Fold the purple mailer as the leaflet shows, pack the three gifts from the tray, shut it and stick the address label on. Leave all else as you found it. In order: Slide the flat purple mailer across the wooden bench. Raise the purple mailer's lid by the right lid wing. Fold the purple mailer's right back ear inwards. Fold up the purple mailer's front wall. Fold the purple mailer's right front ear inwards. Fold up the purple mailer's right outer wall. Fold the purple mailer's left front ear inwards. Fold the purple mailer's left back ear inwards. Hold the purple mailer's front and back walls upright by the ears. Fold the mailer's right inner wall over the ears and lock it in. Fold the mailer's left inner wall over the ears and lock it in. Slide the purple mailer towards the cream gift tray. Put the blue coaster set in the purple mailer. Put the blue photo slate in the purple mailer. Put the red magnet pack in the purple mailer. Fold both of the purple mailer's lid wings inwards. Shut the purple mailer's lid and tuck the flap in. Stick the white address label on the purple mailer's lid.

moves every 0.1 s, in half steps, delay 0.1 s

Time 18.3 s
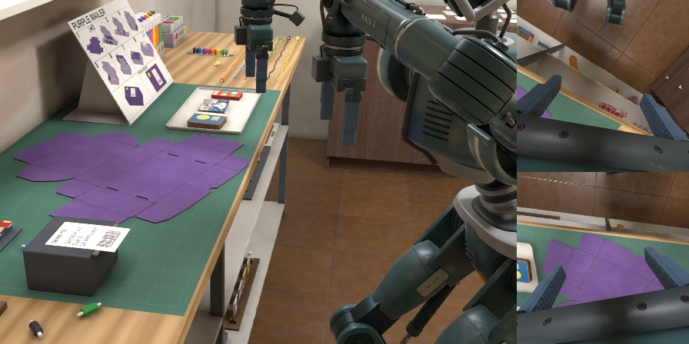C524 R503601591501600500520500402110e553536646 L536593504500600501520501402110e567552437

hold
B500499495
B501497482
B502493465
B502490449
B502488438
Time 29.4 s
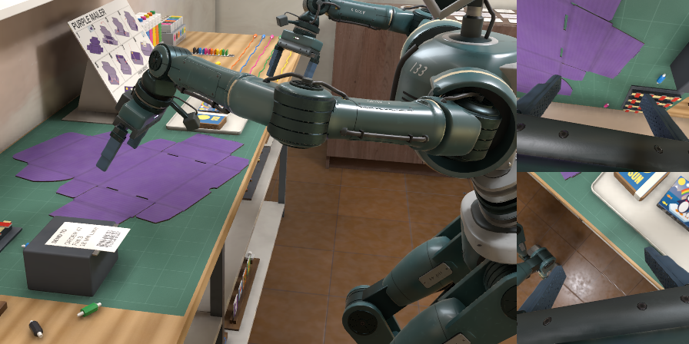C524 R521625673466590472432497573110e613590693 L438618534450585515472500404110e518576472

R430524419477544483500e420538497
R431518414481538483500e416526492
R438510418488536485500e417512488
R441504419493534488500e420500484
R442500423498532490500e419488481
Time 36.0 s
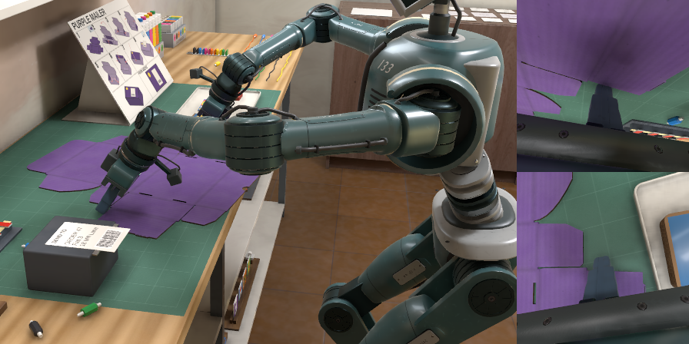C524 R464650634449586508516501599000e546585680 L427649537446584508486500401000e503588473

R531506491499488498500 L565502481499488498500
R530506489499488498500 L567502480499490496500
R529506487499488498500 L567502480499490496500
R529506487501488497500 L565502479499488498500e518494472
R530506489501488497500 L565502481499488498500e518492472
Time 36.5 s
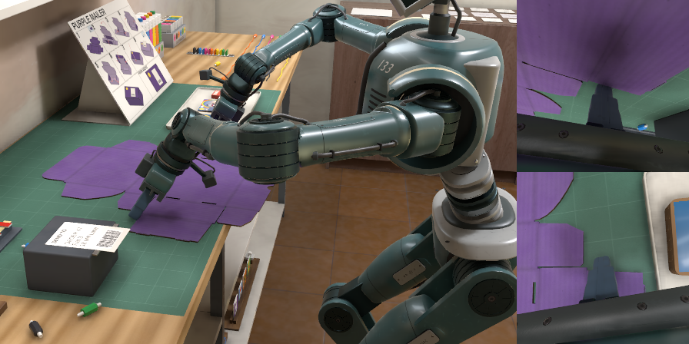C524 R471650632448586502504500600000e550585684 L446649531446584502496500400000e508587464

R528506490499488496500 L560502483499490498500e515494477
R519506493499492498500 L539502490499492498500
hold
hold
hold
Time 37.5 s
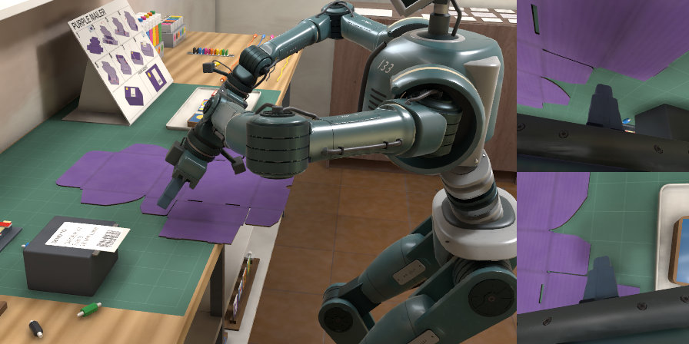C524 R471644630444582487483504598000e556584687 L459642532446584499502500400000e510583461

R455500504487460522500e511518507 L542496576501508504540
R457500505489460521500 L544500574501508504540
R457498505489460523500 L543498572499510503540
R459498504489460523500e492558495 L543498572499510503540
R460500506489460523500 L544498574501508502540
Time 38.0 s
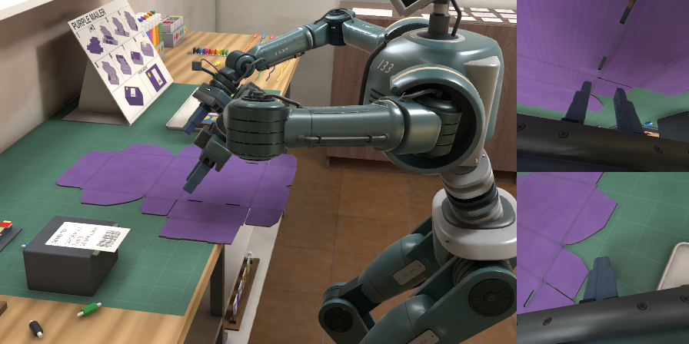C524 R459644631440568457448508585000e557590687 L471641551444583503494500400037e502582475

R461500504487458522500 L544500574501508504540
R460498502487458522500 L544498574501510504540
R460500502487458522500 L544498575501510502534
R463500503487462524500 L541498572501508502500
R477500502491474516500 L528500547
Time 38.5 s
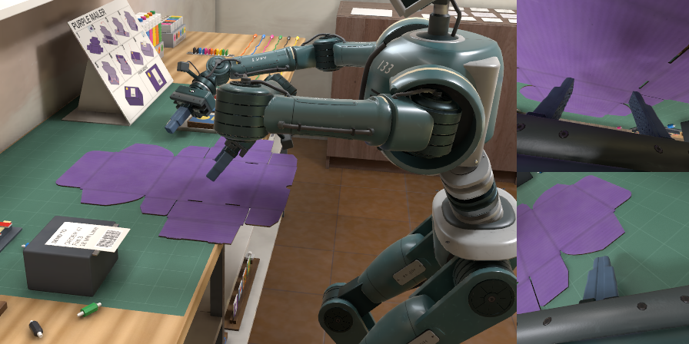C524 R448643632450550429420504559000e549607681 L482640570442581508486500401082e497582494

L511500517
hold
hold
L500500500
hold
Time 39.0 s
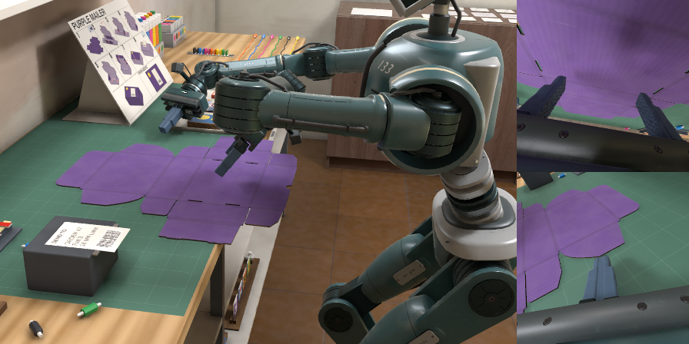C524 R445643632455543422413501550000e544610676 L486640576442581509484500401098e497583501

B496500500
B485500500
B471500500
B462500499
B465500499
B480500500
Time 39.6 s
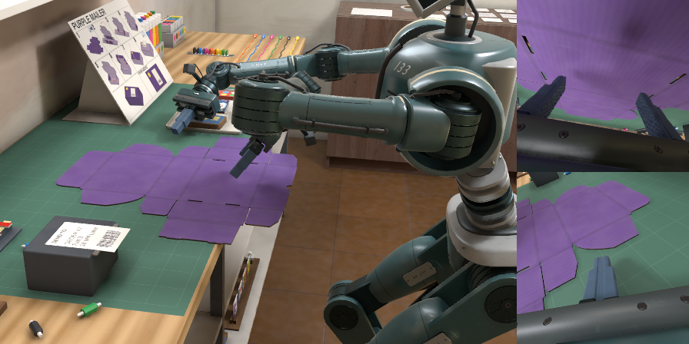C524 R455643631455543422413500550000e554610675 L496640575442581509484500401098e506583499

hold
hold
hold
R500498500
hold
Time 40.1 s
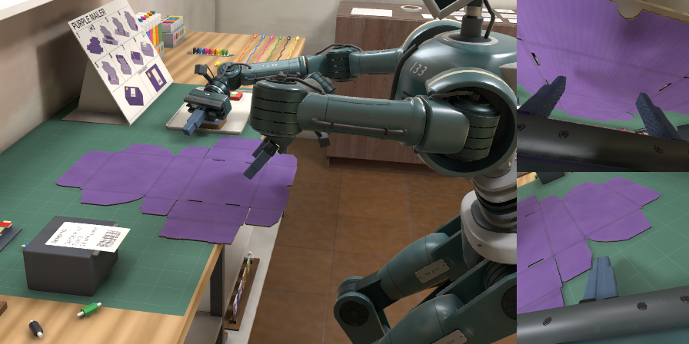C524 R460643630455543422413500550000e559610674 L501640574442581509484500401098e511583498

hold
hold
R485498501 L502522499
R471496502500498500500 L502544499
R464496500 L502548499
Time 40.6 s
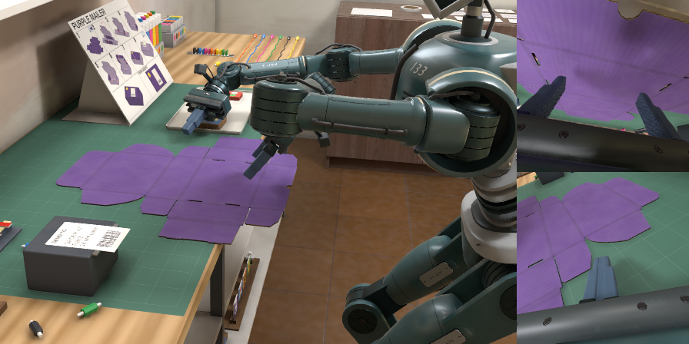C524 R459643631455543422413500550000e558610673 L501642574442581509484500401098e511583499

R467496501500498500500 L502538499
R479498501 L503528501
R492498501 L500522500
hold
L502506499
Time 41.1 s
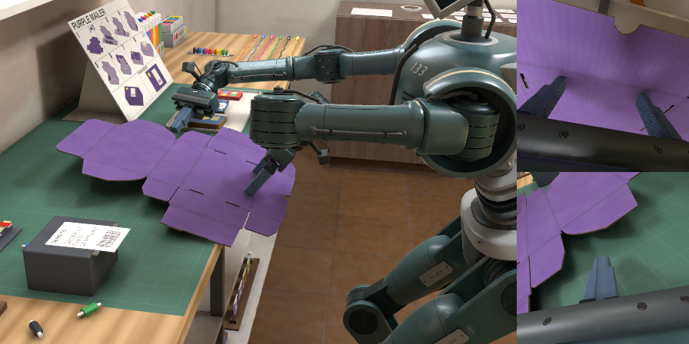C524 R452642631457543421412500548000e550609666 L501651574442581510485501401098e511588500

hold
hold
hold
R490508465496494501500
R480516428491490503500
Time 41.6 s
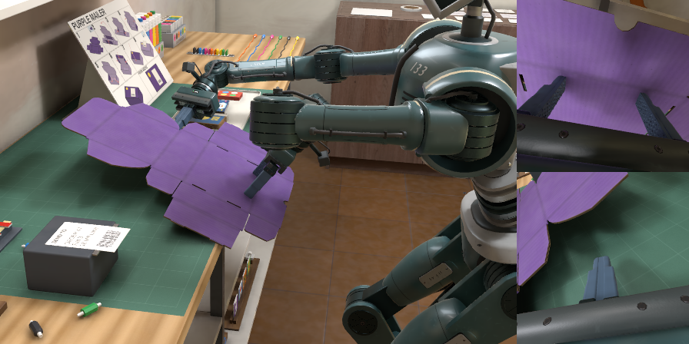C524 R452642631456543421413500549000e551609666 L501651574442581510484501401098e511589500

R475522407489488506500
R478520416491490505500 L500498500
R487512447494494502500 L496478501499498503500
R495504481 L487460505
L451462511499498503500
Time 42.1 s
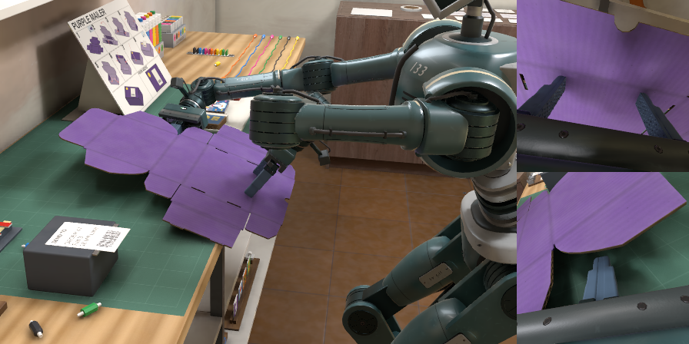C524 R447646612462536415409501541000e542613652 L501650574441581509485500401098e511588500

L417478513
L412500510
L429518509
R499490498498500501500 L458536507
R502480495493498505500 L482546502
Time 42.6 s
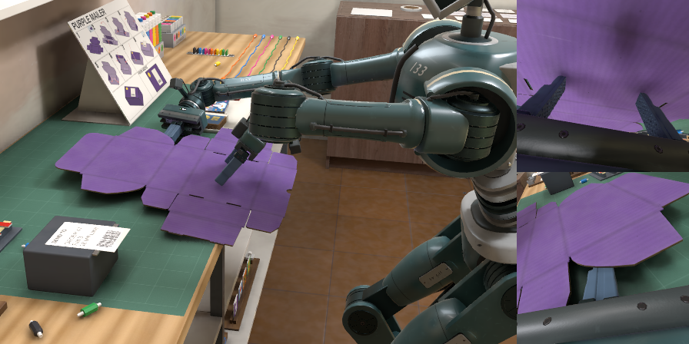C524 R447646612462536415409501541000e542613652 L484646577441580508486500401098e511586499

R521456486480492509500 L494538500
R540438481470486511500
R557438475469478509500
R569448469475472507500
R580464467482470504500
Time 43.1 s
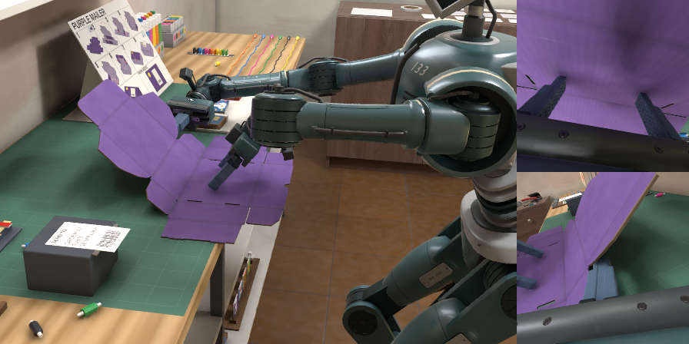C524 R455634610467518407406501534000e547616659 L482648578439579510485501401097e511588499

R582478468491472503500
R584494474496480501500e547506547
R579502478497488499500
R553504481499492498500
R524496485
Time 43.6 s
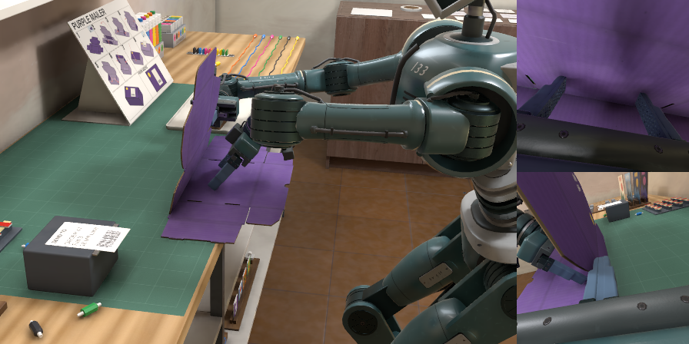C524 R475630605483510402401500517000e558619669 L482648578439579510486501401097e511588499

R509490488
hold
R500504500
hold
R500506500
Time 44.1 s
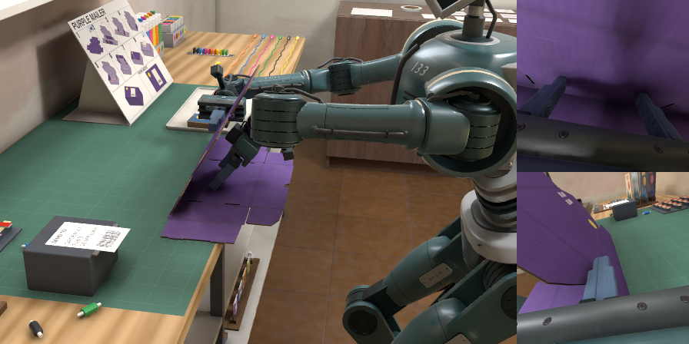C524 R479629603486510402401500514000e560619671 L482648578439579510485501401097e511588500

R500504500
R500504500
R494504502
R457502509500504500500
R415504518504510499500
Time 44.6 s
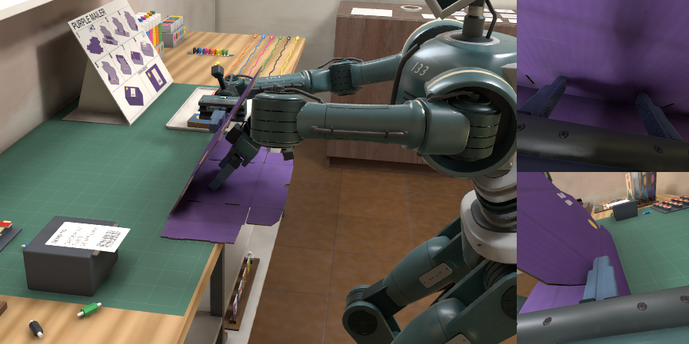C524 R479629603486510401401500514000e560619671 L482648578439579510485501401097e511588500

R396518529509520497500
R402532542515526495500
R431536563527524492500 L497532497496500489500
R460532583538518488500 L497532497494500483500
R482528596545514484500 L497532497495500481500
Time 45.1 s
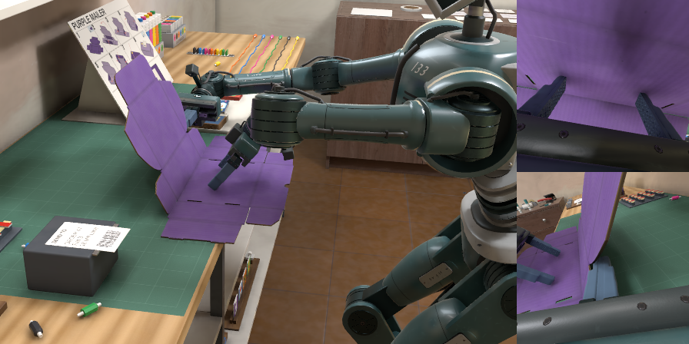C524 R459633610473518406404501528000e548614661 L482648578440579510485501401097e511588500

R493524592543512484500 L497532497495500481500
R496514559528508490500
R497508522
hold
hold
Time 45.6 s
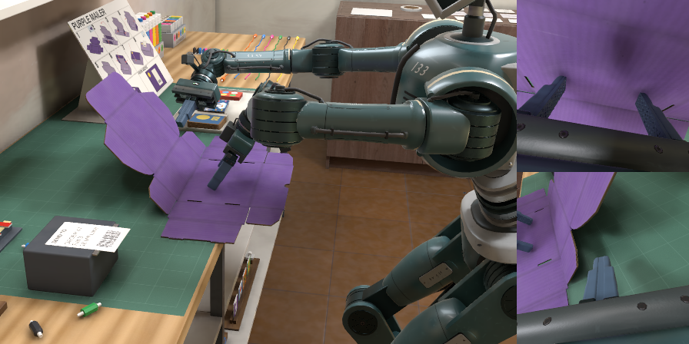C524 R456638629467550420407500538000e548606664 L482649578449586509485501401097e511588500

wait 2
R496504499
R494506500
R494506500
hold
R496504501
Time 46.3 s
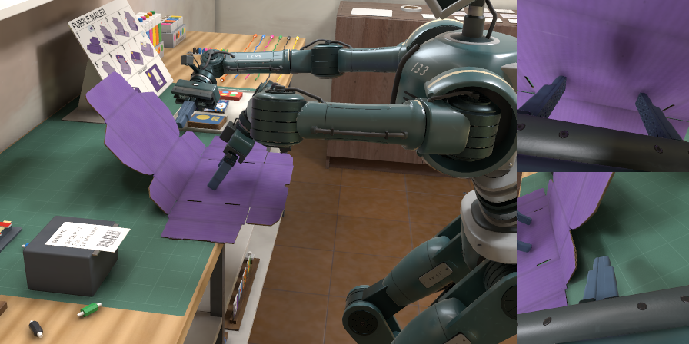C524 R456638629467550420407500538000e548606664 L482649578449586509485501401097e511588500

hold
R496508499505500496500
R497520497526500489500
R501532491544500482500
R512544487548500480500
R523548481539502484500
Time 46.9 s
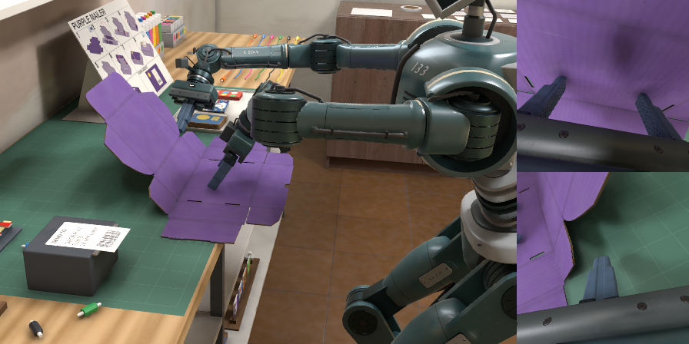C524 R456642627472568432407500538000e546602663 L482649578449586509485501401097e511588500

R524530466522502490500
R522506454505500496500e507484514
R534484452492498501500e524488530
R550474450482494504500
R558478437474488510500 L497532499
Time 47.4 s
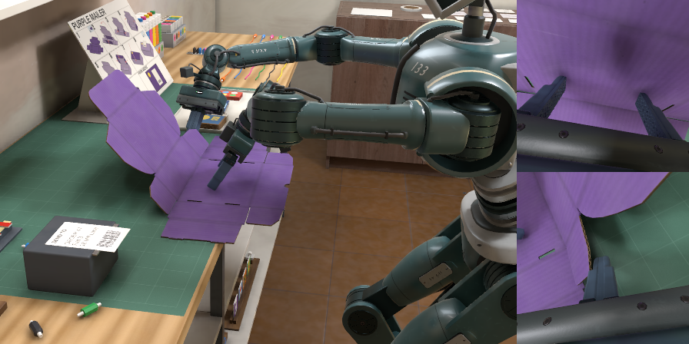C524 R464644620474576440408500539000e550597668 L482649578449586509485501401097e511588499

R551488429470484511500
R537504421469482509500
R521516412472482506500 L497532499496500495500
R499516428476488504500
R492516448477492506500
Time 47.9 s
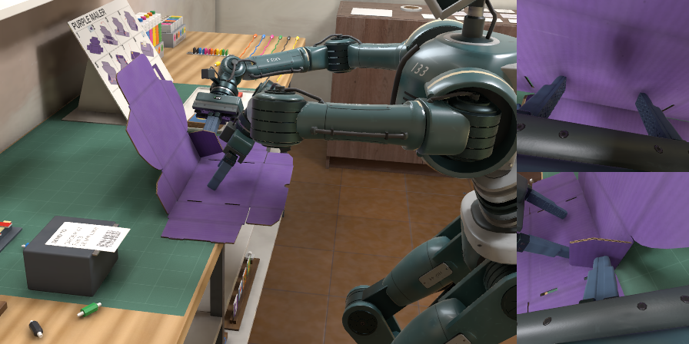C524 R474641604477558422404500528000e557604674 L482649578449586509485501401097e511588500

R486520461481496505500
R485520476486500503500
R487514488492500501500
hold
R496504499
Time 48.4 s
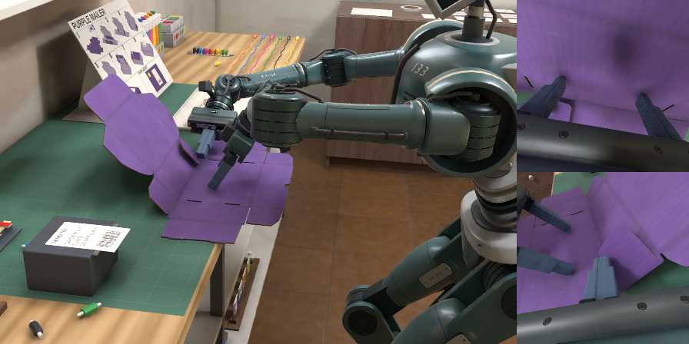C524 R472644595478545414403500525000e554612669 L482649578450586509485501401097e511588500

R496504499
hold
R499500509502500499500
R516482543509500497500
R534466581515500495500
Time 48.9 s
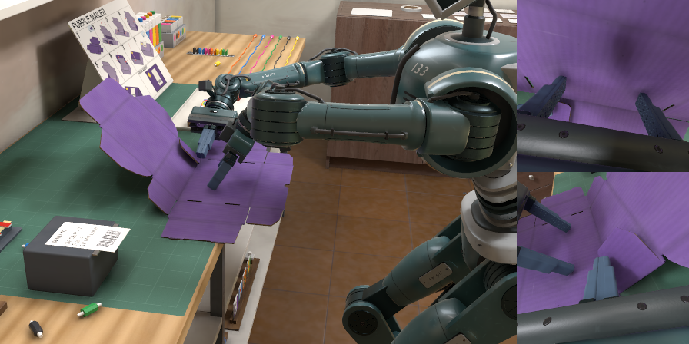C524 R473643596478546414403500525000e554612669 L482649578450586509485501401097e511588500

R551462599511500496500
R562470595504500499500e575468560
R576478581496502501500
R588484562491506503500 L497532497496500495500
R600494530484510504500 L497532497496498489500
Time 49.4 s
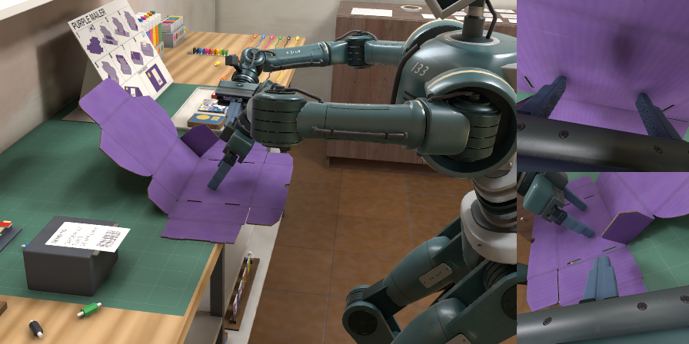C524 R489635619477551417404499527000e571603683 L482649578450586509485501401097e511588500

R606502500479512506500 L497534497495498481500
R609510478476514509500 L497534497494496477500
R606514470476514509500 L497534497493496475500
R605518466476514509500 L497534497494496477500
R597528463477512508500 L497534497494496477500
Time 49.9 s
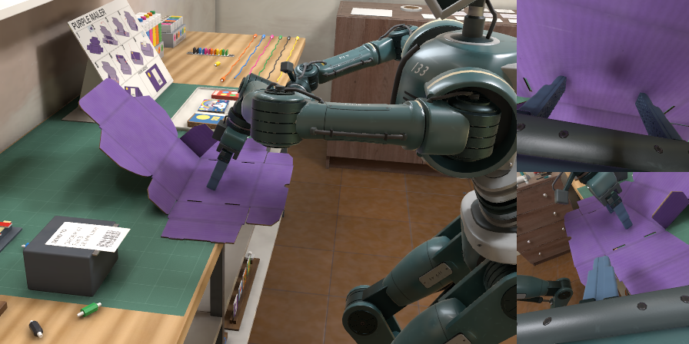C524 R515635617464534413407499538000e603600692 L482649578462592507486501401097e511588501

R575554454485508505500 L497534497494496477500
R544578446491504503500 L499534496494496479500
R512590438491502503500 L499534496495496487500
R486582437491502503500e448582487 L499532496
R455538446488504507500
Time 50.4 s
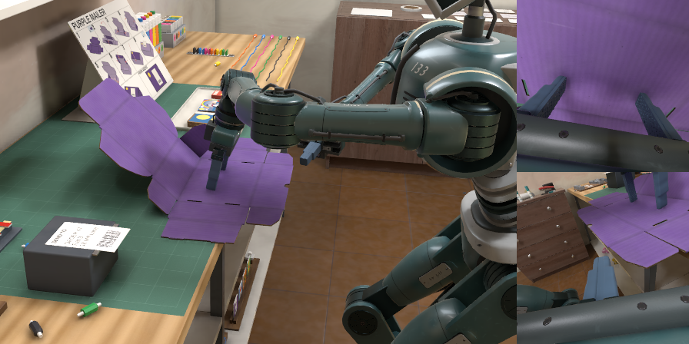C524 R531652603456518412411501545000e608603692 L482649578479598504486501401097e511589503

R439488460484506510500
R451450482
R467430497498498501500
R461426504502490499500
R448436504500484500500
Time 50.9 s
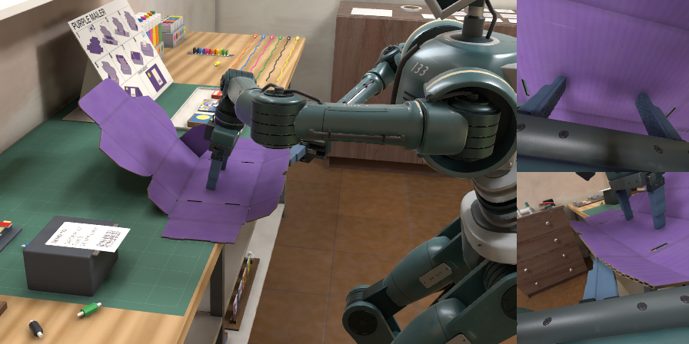C524 R521647596453509412412500547000e599612690 L482649578479598504486501401097e511589503

R438454505500478500500
R434472507500474500500
R431490508500472500500e420500478
R436502506502476499500
R457504505502486499500
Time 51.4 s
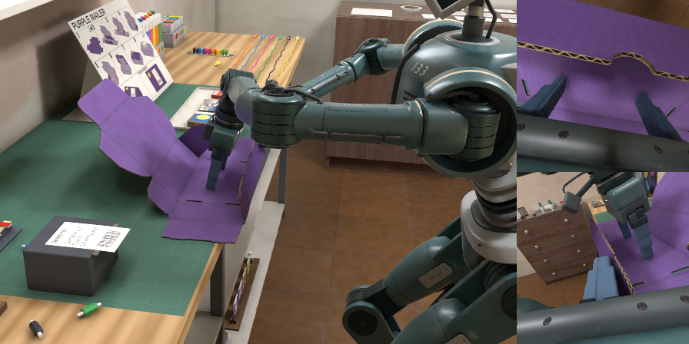C524 R508636598473511404404500527000e584608688 L481649578478598504487501401097e511589503

R480504503
R491506503
hold
hold
R492506503
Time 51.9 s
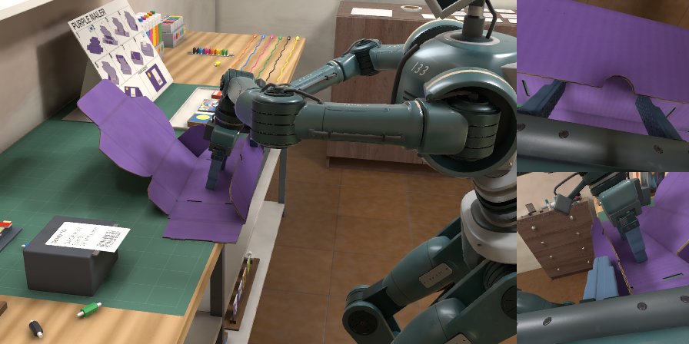C524 R503636598480512403402500520000e577608685 L481649578478598504487501401098e511589503

hold
R491506503
hold
R501506502500504500500
R536504504502510499500
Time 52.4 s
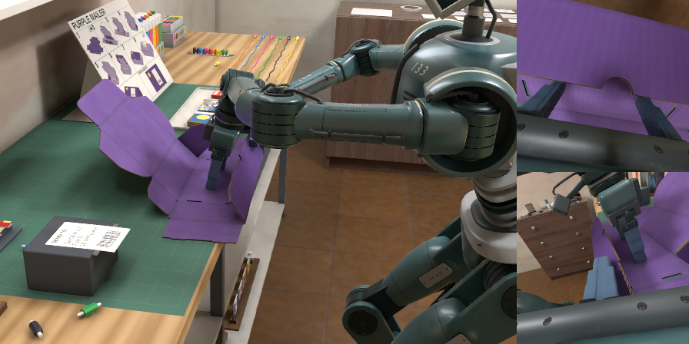C524 R502637598480512403402500521000e577608685 L481649578478598504487501401098e511589503

R569508509509516497500
R583528523525516493500
R576544539538510488500
R550546561546500486500
R524538572545496484500
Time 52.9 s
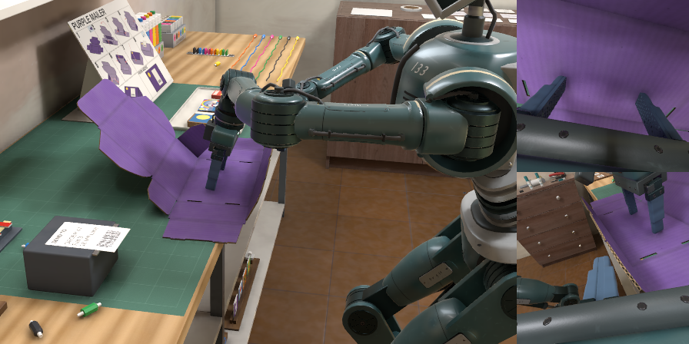C524 R518641602471528409405500530000e593601691 L481649578478598504487501401098e511589503

R508524550530496489500
hold
R499504503
hold
R499496509
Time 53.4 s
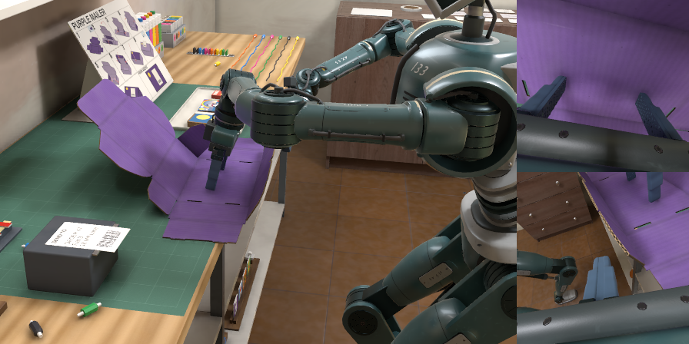C524 R522646612475550417404500528000e598596692 L481649578478598504487501401098e511589503

R498468537
R488444562503506497500
R452452560511518490500
R416476543522530484500
R391496529527536480500e423482492
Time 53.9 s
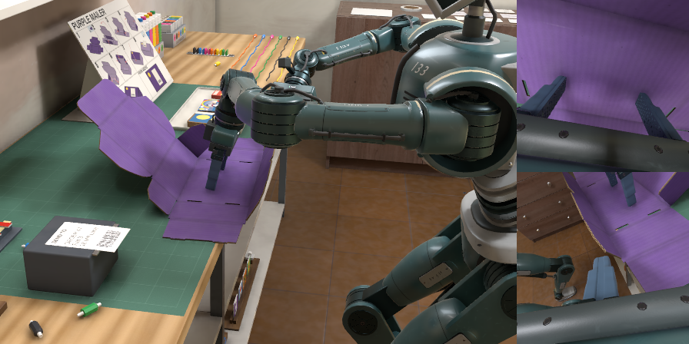C524 R516637623471555422407503537000e602593693 L481649578478598504487501401098e511589503

R384506521528540477500e405472483 Le499510503
R381510518530542478500
R381510518530542478500
R383508519530542478500
R390516519530540478500
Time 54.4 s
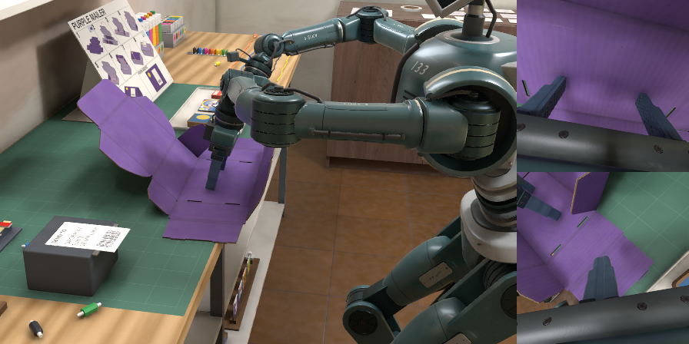C524 R486638628461579453427505568000e578587687 L481649578478598504487501401098e511589503

R411540513525534482500e408476440
R438562510519524487500
R467560508
R488546502504504499500
R506526500
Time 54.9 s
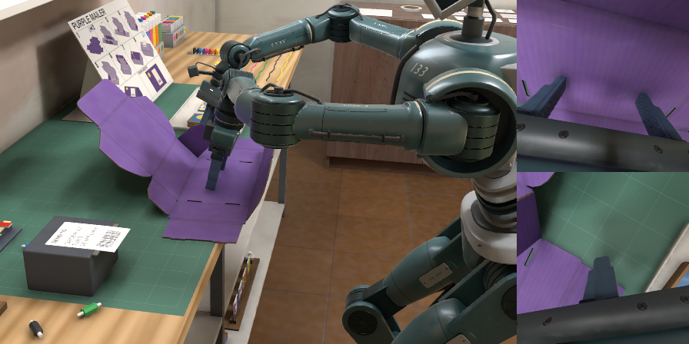C524 R469648631464590475444501583000e557584675 L481649578478598504487501401098e511589503

R516510496500502500500
R518504502500504500500
R520504501499506498500
R524506502499508498500
R522504501499506498500
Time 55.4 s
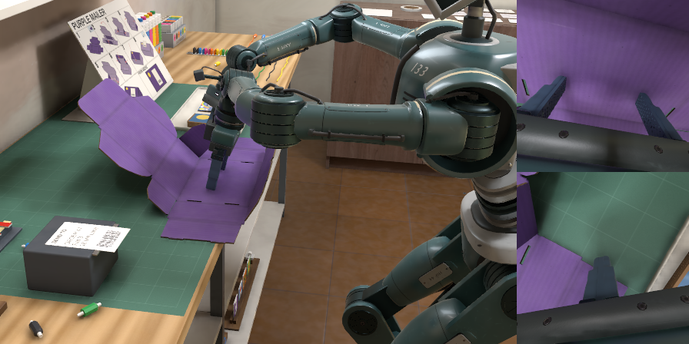C524 R472649631462589476447499585000e559584677 L482649578479598504486501401097e511589503

R509500501499504496500
R500486500
R502444499497496499500
R519414495494490502500
R557432486485476512500e568490541
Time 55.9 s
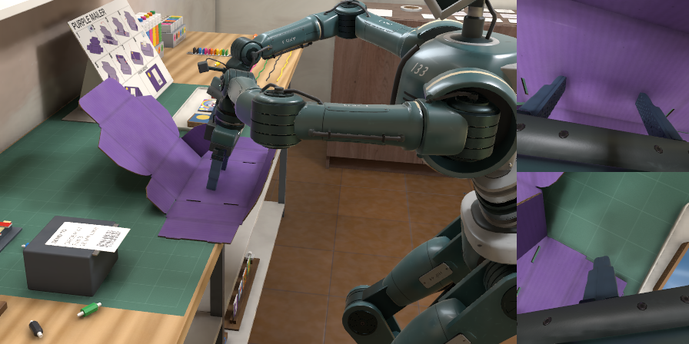C524 R475644631461589477449500586000e562582678 L482649578479598504486501401098e511589503

R592474477475464520500e602522559
R613500476468456524500e621542558
R618506474468454524500
R618508472468454524500
R618508472468454524500
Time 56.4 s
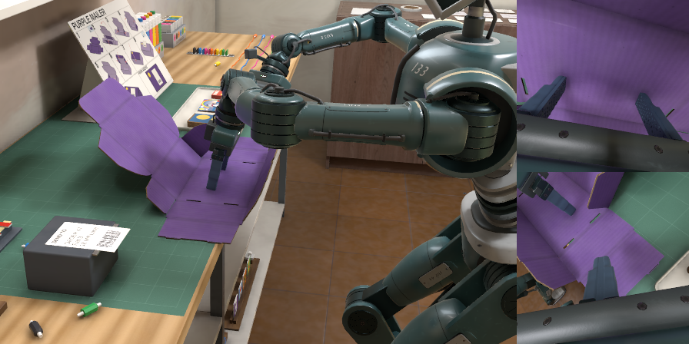C524 R501635625459572444422505563000e587587690 L482649578479598504486501401098e511589503

R616514469468456524500
R600524458472460523500
R557550439481474513500
R515566431493488505500
R498548452
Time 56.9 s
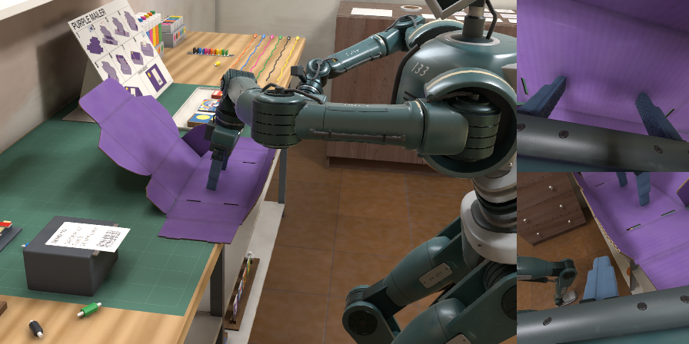C524 R525642613470550418406500535000e606593693 L482649578479598504486501401098e511589503

R496520482
hold
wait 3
R497502503
R497500503
hold
